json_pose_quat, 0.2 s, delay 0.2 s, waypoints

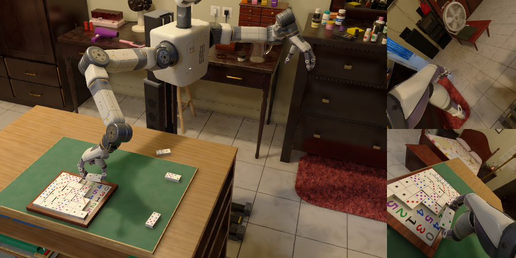R 210 -752 889, -2 -4 -100, -88 -48 3, 56, tips 15 10 125, 24 80 125, 7 81 125, -10 42 56, -22 42 51. L 569 214 1110, 0 0 -100, -100 0 0, 96, tips 15 12 123, 21 -106 124, 4 -106 125, -13 -107 122, -28 -104 102. Base. Camera 1151 -1399 1814, -50 67 -55, 80 60 2
{"right": {"position": [0.210, -0.752, 0.889], "rotation": [0.022, 0.860, -0.509, 0.002], "gripper": 0.056, "thumb": [0.015, 0.010, 0.125], "index": [0.024, 0.080, 0.125], "middle": [0.007, 0.081, 0.125], "ring": [-0.010, 0.042, 0.056], "little": [-0.022, 0.042, 0.051]}, "left": {"position": [0.569, 0.214, 1.110], "rotation": [0.000, -0.707, 0.707, 0.000], "gripper": 0.096, "thumb": [0.015, 0.012, 0.123], "index": [0.021, -0.106, 0.124], "middle": [0.004, -0.106, 0.125], "ring": [-0.013, -0.107, 0.122], "little": [-0.028, -0.104, 0.102]}, "base": [0.000, 0.000, 0.000]}

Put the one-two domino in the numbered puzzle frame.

{"right": {"position": [0.207, -0.762, 0.866], "rotation": [0.015, 0.818, -0.575, -0.005], "gripper": 0.041, "thumb": [0.017, 0.023, 0.123], "index": [0.023, 0.074, 0.124], "middle": [0.007, 0.074, 0.124], "ring": [-0.011, 0.043, 0.056], "little": [-0.021, 0.041, 0.051]}, "base": [0.000, 0.000, 0.001]}
